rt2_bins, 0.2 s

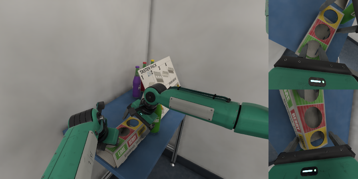R 429 -202 884, 40 6 -91, 91 -4 40, 110. L 446 -71 885, 8 -52 -85, -94 -32 11, 38. Base. Camera 161 213 1322, 49 -74 -45, -83 -56 3

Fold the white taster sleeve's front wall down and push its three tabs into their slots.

0 131 128 127 128 128 128 1 128 128 128 128 128 128 111 128 128 128
